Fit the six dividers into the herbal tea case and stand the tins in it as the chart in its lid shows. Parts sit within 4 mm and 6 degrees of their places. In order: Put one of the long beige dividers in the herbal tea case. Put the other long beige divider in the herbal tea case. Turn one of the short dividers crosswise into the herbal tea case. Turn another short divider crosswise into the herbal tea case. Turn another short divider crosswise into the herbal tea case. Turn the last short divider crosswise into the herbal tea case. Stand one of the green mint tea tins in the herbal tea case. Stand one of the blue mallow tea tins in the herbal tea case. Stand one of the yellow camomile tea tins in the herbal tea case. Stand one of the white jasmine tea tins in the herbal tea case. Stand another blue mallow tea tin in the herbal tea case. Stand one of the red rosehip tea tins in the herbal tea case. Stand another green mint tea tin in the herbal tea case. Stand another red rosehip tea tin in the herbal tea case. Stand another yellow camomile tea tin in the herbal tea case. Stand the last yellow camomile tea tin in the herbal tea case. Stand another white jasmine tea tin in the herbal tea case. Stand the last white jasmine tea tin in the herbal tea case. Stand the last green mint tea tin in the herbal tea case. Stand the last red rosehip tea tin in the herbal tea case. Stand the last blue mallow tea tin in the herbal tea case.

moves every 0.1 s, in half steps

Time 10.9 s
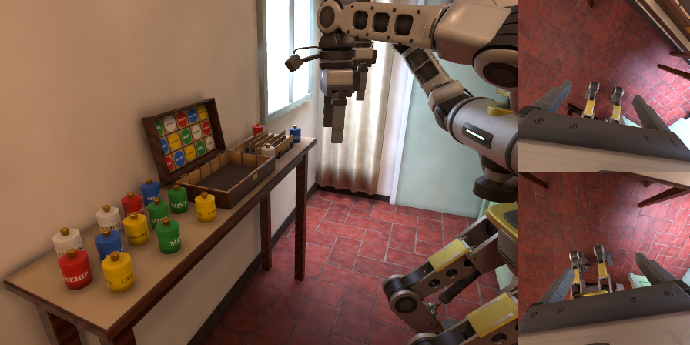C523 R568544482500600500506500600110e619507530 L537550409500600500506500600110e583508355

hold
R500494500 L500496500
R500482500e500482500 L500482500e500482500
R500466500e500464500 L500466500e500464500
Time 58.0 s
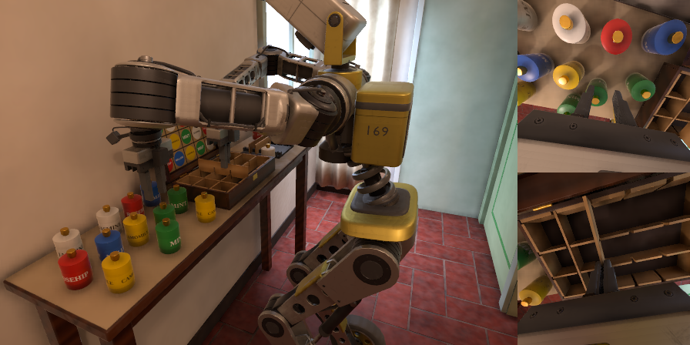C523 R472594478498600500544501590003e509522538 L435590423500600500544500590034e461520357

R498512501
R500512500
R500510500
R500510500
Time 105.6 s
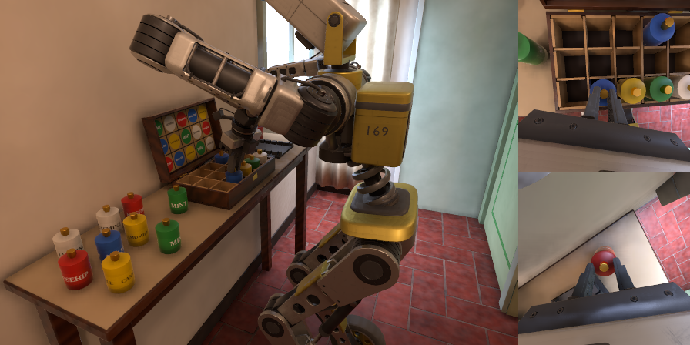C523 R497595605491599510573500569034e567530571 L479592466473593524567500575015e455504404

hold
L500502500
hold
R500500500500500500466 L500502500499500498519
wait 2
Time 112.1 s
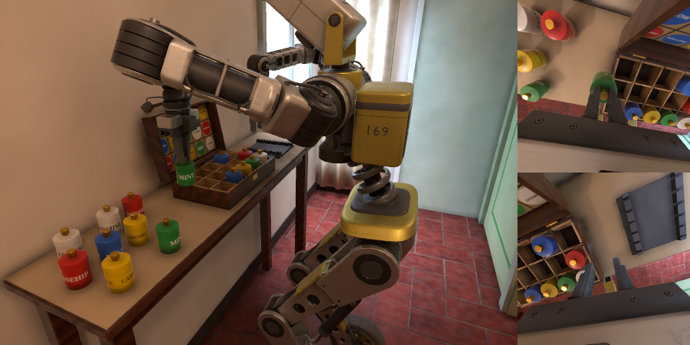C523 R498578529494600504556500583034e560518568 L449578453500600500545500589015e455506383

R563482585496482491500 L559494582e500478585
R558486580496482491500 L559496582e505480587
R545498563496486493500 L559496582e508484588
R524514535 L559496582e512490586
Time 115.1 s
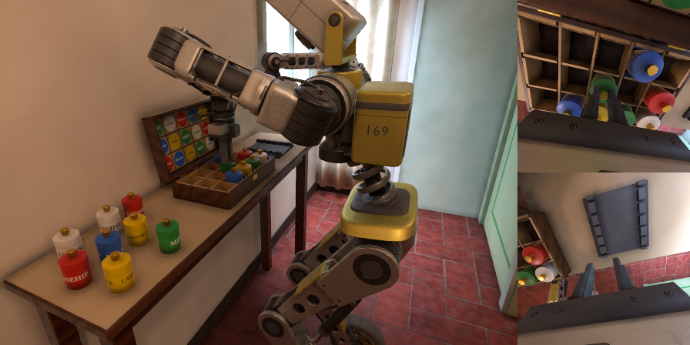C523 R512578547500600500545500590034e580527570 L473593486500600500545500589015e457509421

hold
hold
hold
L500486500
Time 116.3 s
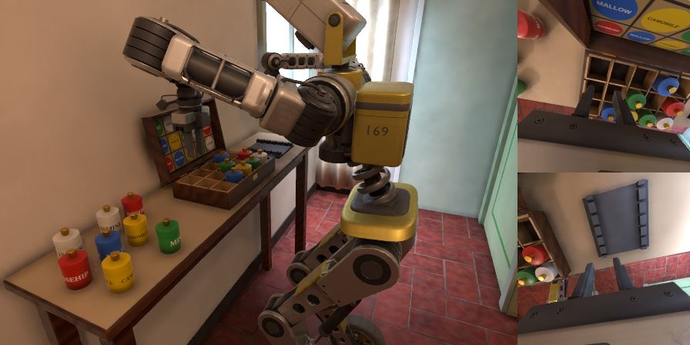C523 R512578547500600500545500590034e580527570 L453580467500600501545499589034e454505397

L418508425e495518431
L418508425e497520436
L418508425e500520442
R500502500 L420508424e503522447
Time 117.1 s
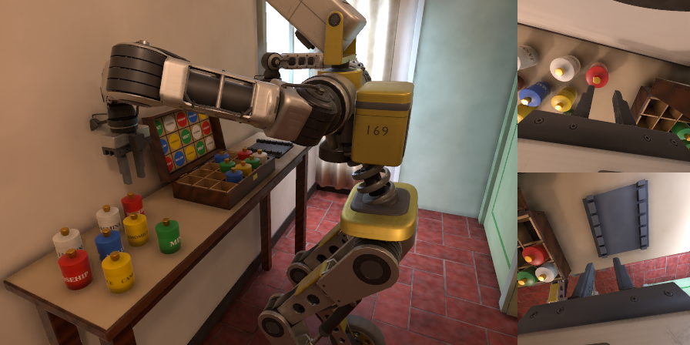C523 R512578547500600500545500590034e580527570 L417585434500600501545499589034e454515375

L476536479e494530492
L493526495e494526496
L500512500e496516497
hold
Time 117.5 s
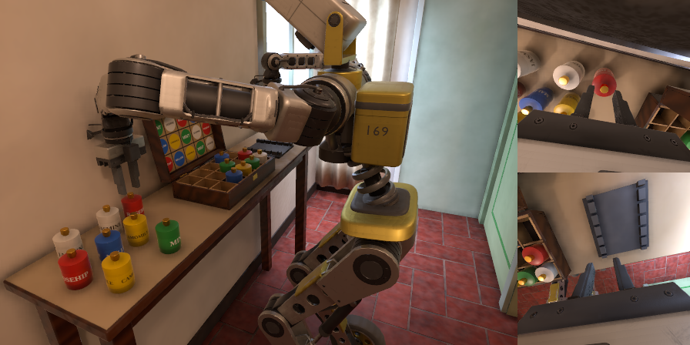C523 R512578547500600500545500590034e580527570 L415590433500600500545500589034e453520373

L501500502
hold
L498506501
L498514501
L498522501
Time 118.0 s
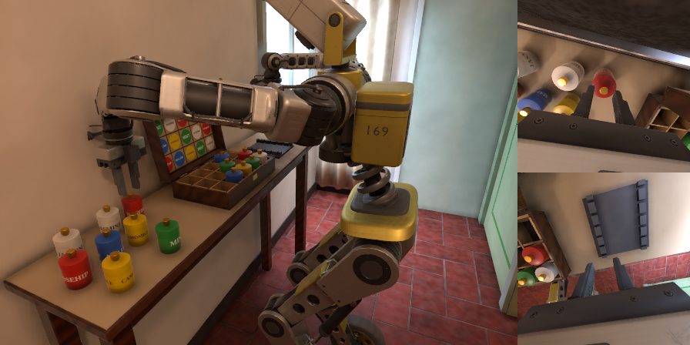C523 R512578547500600500545500590034e580527570 L415591433500600500545500589034e453520373

L498524501
L498518501
hold
hold
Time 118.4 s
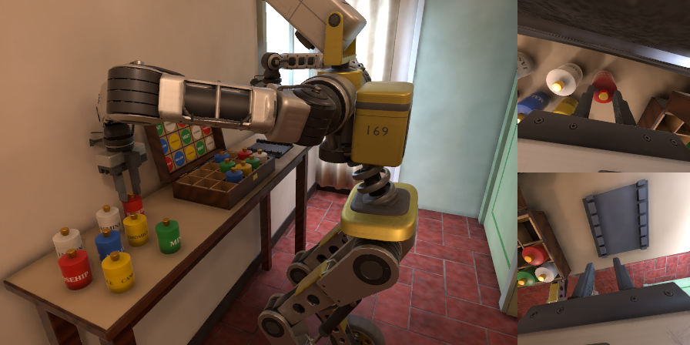C523 R512578547500600500545500590034e580527570 L415595433500600500545500589034e452522374

hold
L500500500500500500466
hold
hold
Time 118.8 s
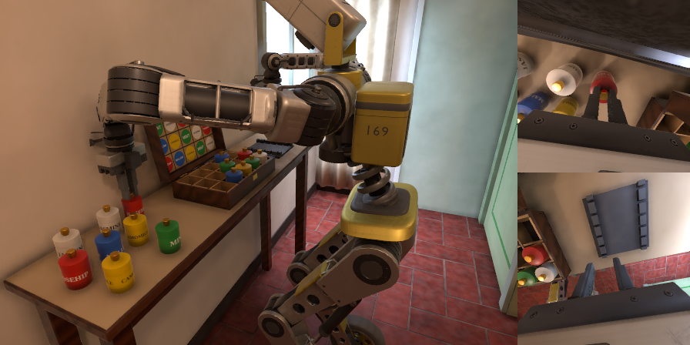C523 R512578547500600500545500590034e580527570 L415595433500600500545500589015e452522374

hold
L504490500
L511474504
L528460511
L554456518
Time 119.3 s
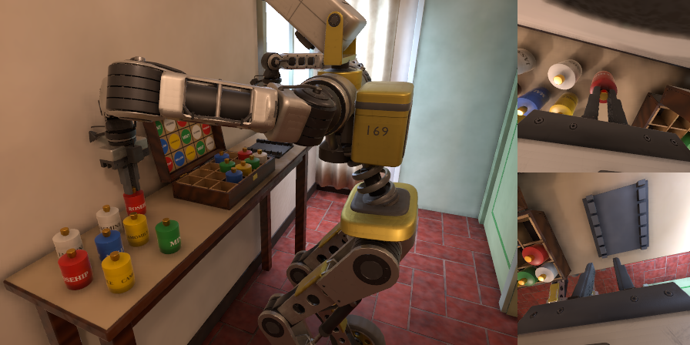C523 R512578547500600500545500590034e580527570 L418590434500600500545500589015e453520373

L573460526
L585468531e509470500
L591474530
L594478531
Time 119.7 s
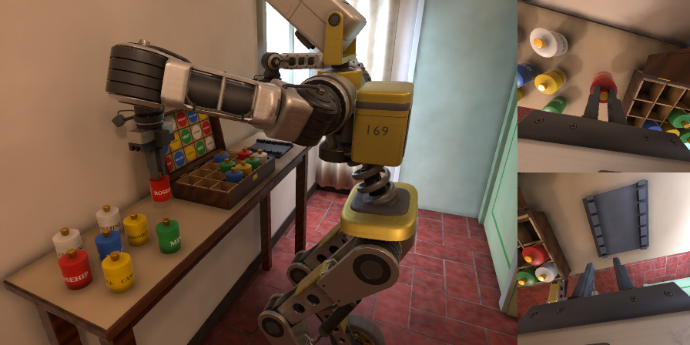C523 R512578547500600500545500590034e580526570 L435583440499600500545500589015e455514372

L594480531
L592482532
L593484534e503470532
L593484534
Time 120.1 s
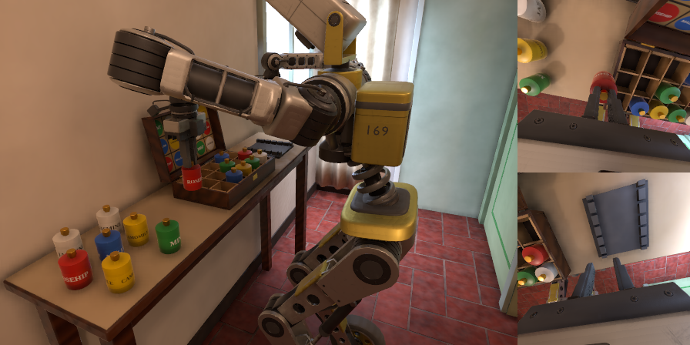C523 R512578547500600500545500590034e580527570 L455579447500600500545500589015e456509377

L589486531
L580492527
L556504519
L527518509
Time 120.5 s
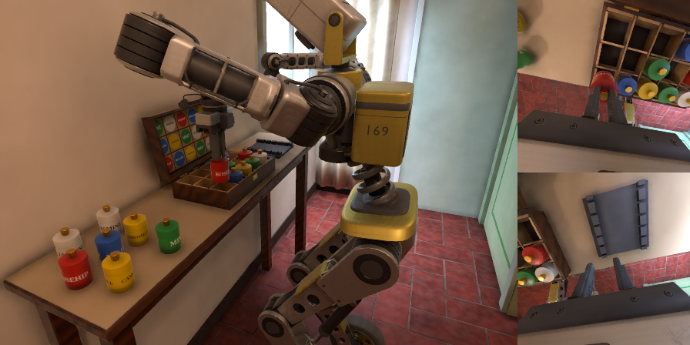C523 R512578547500600500545500590034e580527570 L472578453500600500545500589015e456504385

L505522502
L498514501
L500506500
hold
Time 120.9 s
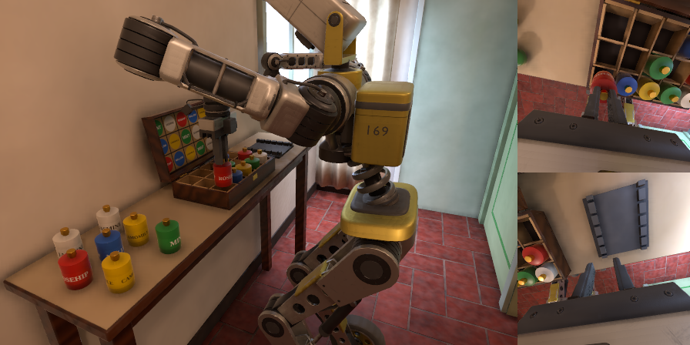C523 R512578547500600500545500590034e580527570 L473581453500600500545500589015e455506386

hold
hold
L498504501
L498508501
L500514500
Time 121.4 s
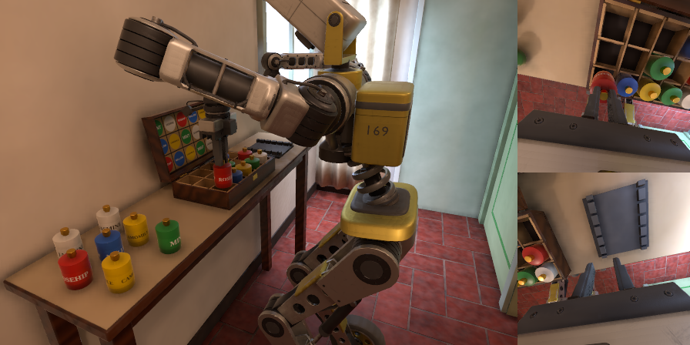C523 R512578547500600500545500590034e580527570 L473582453500600500545500589015e455506386

L500520500e498502505
L500524500
L500522500
L500520500
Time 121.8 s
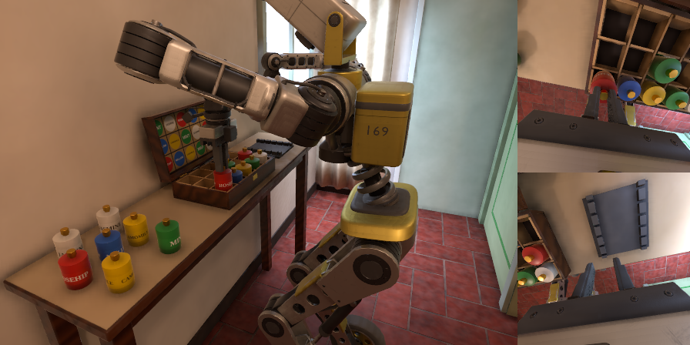C523 R512578547500600500545500590034e580527570 L473587453500600500545500589015e454507388

L500520500
L500520500
L500520500
L500518500
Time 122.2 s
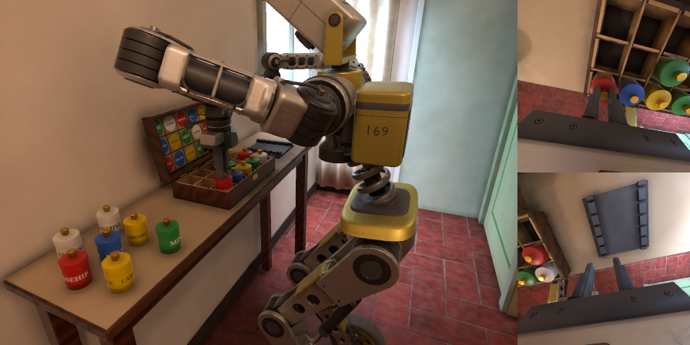C523 R512578547500600500545500590034e580527570 L473591453500600500545500589015e453509389

L500516500
L500510500
hold
hold
L500500500
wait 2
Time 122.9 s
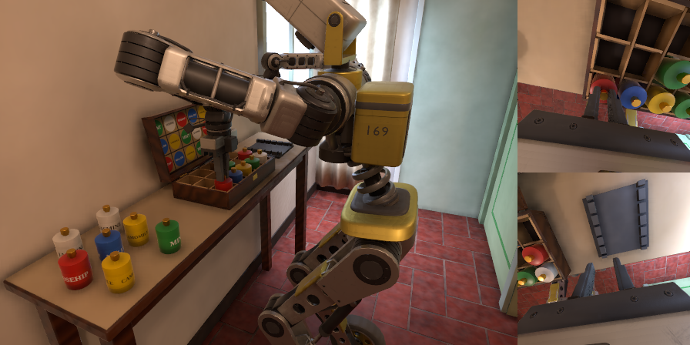C523 R512578547500600500545500590034e580527570 L473593453500600500545500589015e452510389

hold
L500500500500500500519
hold
hold
hold
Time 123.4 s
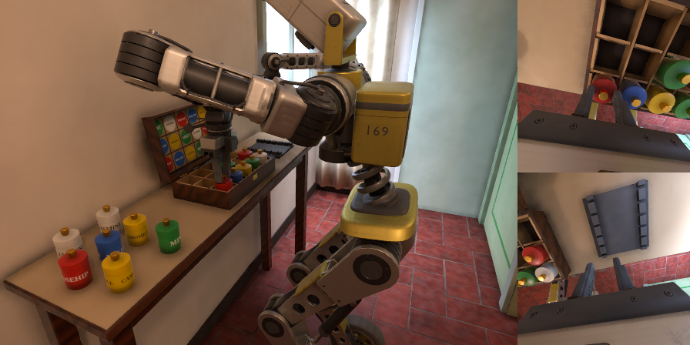C523 R512578547500600500545500590034e580527570 L473593453500600500545500589034e452510389

L500490500
L500468500
L495446494
L480434479
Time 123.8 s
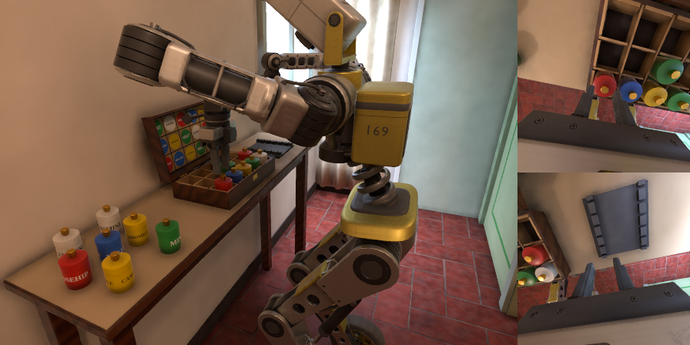C523 R512578547500600500545500590034e580527570 L472585452500600500545500589034e454508387

L460442460
L438474439e519510417
L426504423e521526411
L421514419
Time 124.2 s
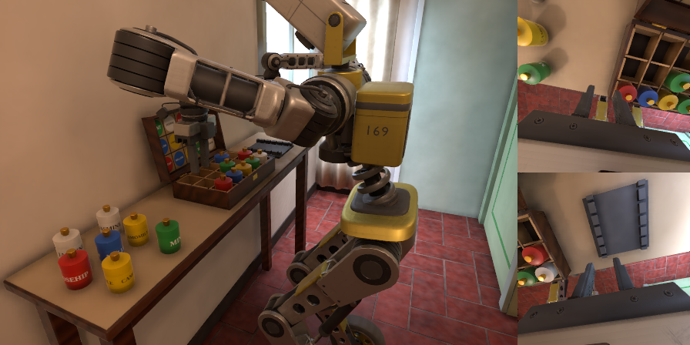C523 R512578547500600500545500590034e580527570 L458581438500600501545499589034e458510370

L421514419
L422514420
L420514421
L420514419e526526453
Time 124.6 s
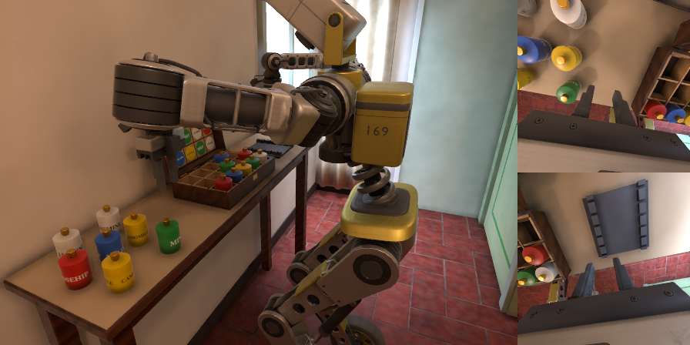C523 R512578547500600500545500590034e580527570 L443583423500600501545499589034e463519354

L424516419
L428516428e518530469
L442520442e510532479
L465524466498498501500
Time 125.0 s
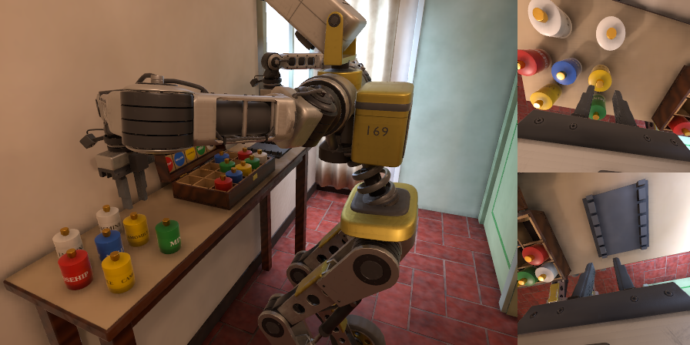C523 R512578547500600500545500590034e580527570 L428587407501600501545499589034e467525347

L487524488
L497514499498500501500
L500504500
hold
hold
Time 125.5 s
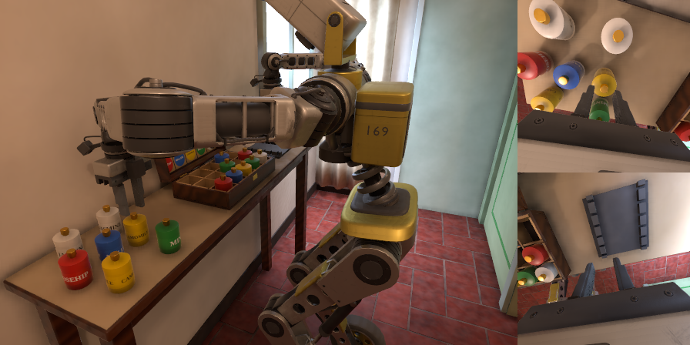C523 R512578547500600500545500590034e580527570 L427590406500600500544500590034e467526347

L498510501
L498520501
L498524501
L499522503
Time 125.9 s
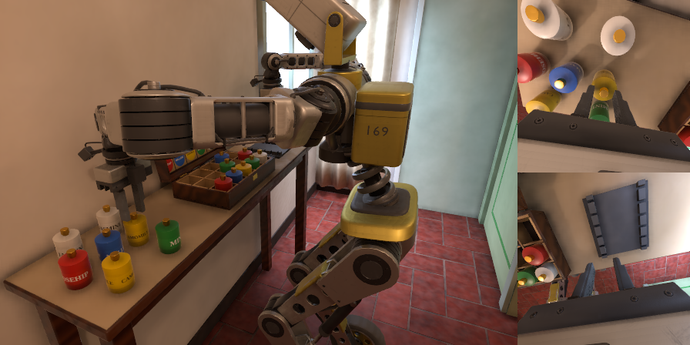C523 R512578547500600500545500590034e580527570 L426594407500600500544500590034e466527348

hold
L500504500
hold
hold
L500500500500500500466
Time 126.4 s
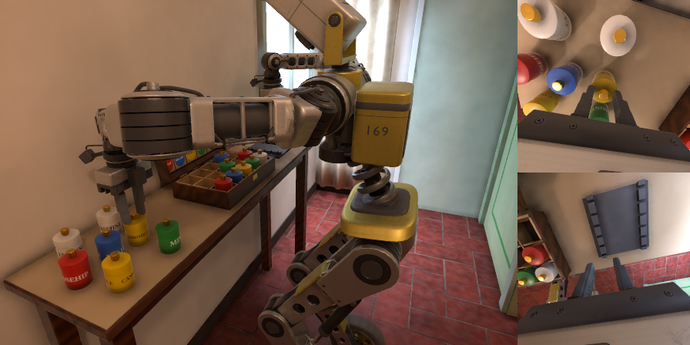C523 R512578547500600500545500590034e580527570 L426595407500600500544500590032e466527348

hold
hold
hold
L502490504
L507472510
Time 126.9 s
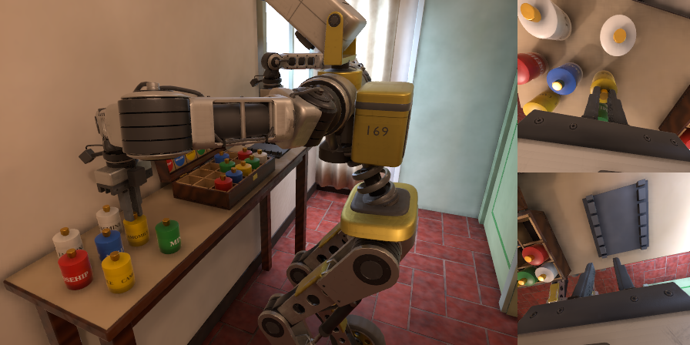C523 R512578547500600500545500590034e580527570 L426595407500600500544500590015e466527348

L517460530
L532458555
L544462574e477468538
L551470584e474464547
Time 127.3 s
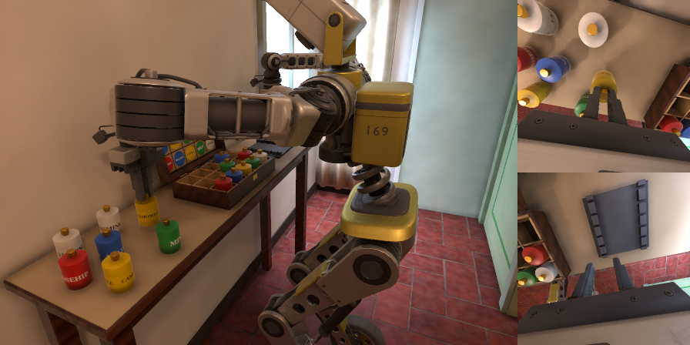C523 R512578547500600500545500590034e580527570 L433586417500600499544501590015e463523353

L555478587e471468555
L555482589e470472564
L554484589e472470570
L554486589e475470575
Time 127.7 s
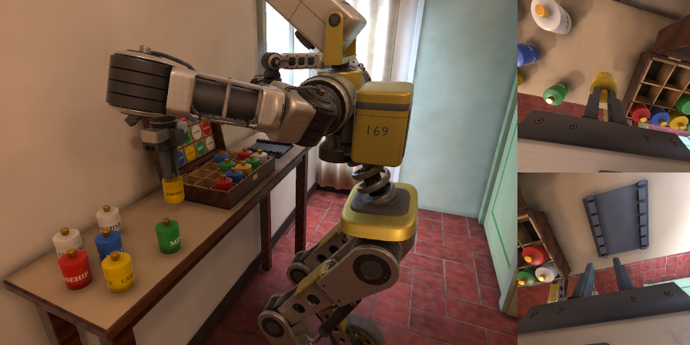C523 R512578547500600500545500590034e580527570 L444582436500600499544501590015e457516366

L554484589e479470580
L554486589e484470584
L554486589
L554486589
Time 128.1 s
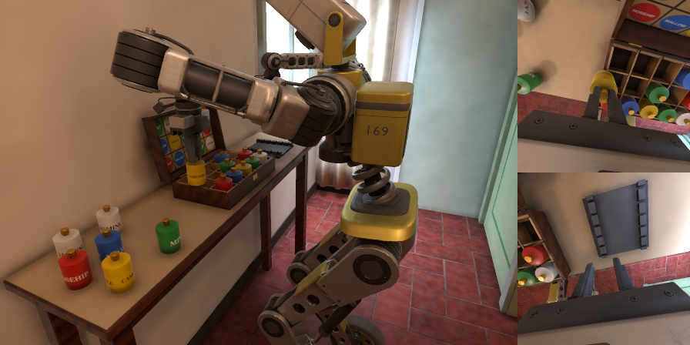C523 R512578547500600500545500590034e580527570 L456579455500600499544501590015e453510385

L552488586
L548492579
L536504558
L516518528e503500532
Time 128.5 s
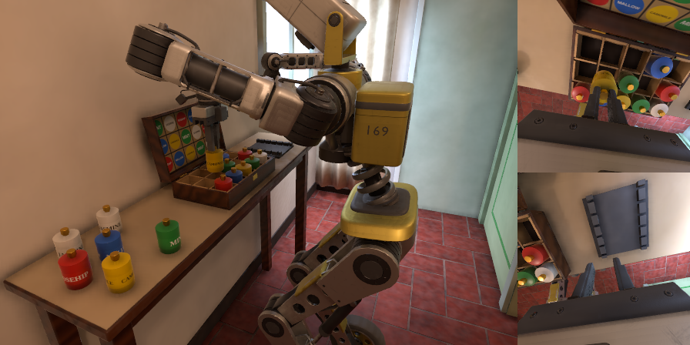C523 R512578547500600500545500590034e580527570 L466578472500600499544501590015e453508403

L503522505
L499514498
L500506500
hold
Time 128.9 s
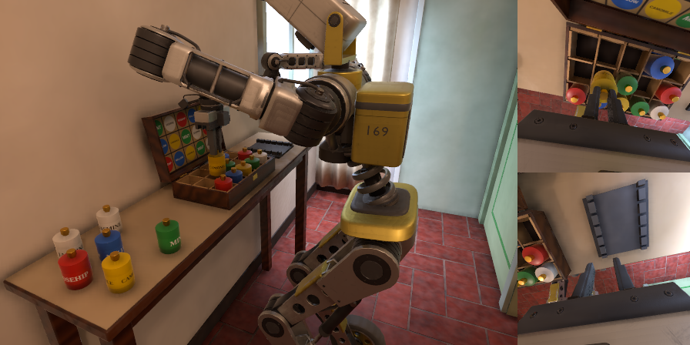C523 R512578547500600500545500590034e580527570 L467581473500600500544500590015e453508404

hold
hold
L497504499
L497510499
L498516501
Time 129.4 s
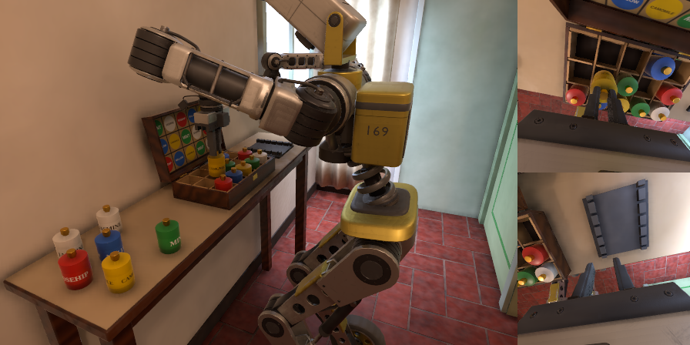C523 R512578547500600500545500590034e580527570 L466582473500600500544500590015e453509404

L500520500499500498500
L500522500
L500522500
L500520500
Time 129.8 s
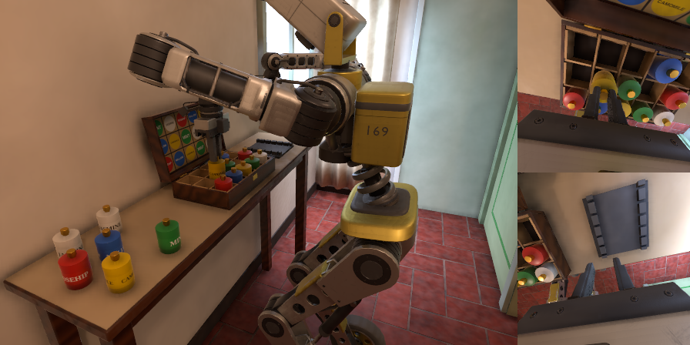C523 R512578547500600500545500590034e580527570 L466586473501600499544500590015e452511405

L500520500
L500520500
L500520500
L500520500
